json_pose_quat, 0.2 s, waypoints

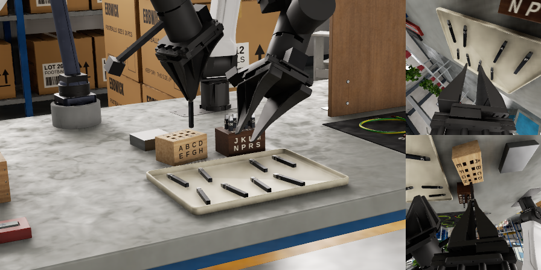R 355 65 110, -9 46 -88, -99 -15 2, 5. L 479 94 67, 29 -58 -76, 27 81 -52, 25. Camera 1297 -476 330, -83 50 -26, 52 85 -3
{"right": {"position": [0.355, 0.065, 0.110], "rotation": [0.151, -0.734, 0.634, 0.191], "gripper": 0.005}, "left": {"position": [0.479, 0.094, 0.067], "rotation": [0.184, 0.087, 0.934, -0.295], "gripper": 0.025}}

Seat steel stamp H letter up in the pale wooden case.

{"right": {"position": [0.356, 0.064, 0.104], "rotation": [0.151, -0.736, 0.631, 0.192], "gripper": 0.000}}
